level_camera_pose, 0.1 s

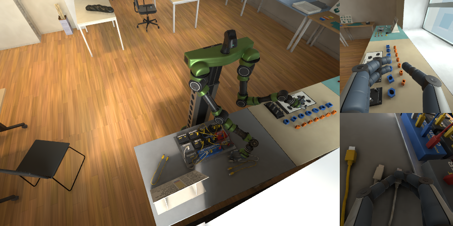R 543 1511 630, -74 67 3, -22 -30 93, 2, tips 0 -10 143, 12 4 142, -12 15 146. L 1147 1169 963, 92 34 21, 19 9 -98, 23, tips 0 21 145, 12 -20 146, -12 -20 146. Base. Camera 1520, -1 80 60, 100 1 0
R636878407426567503478470593002t500500500i500500500m500500500 L787792491592534521519509402023t500500500i500500500m500500500 B500500500

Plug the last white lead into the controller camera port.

R636876407426567503478470593000t500518490i500493497m500478491
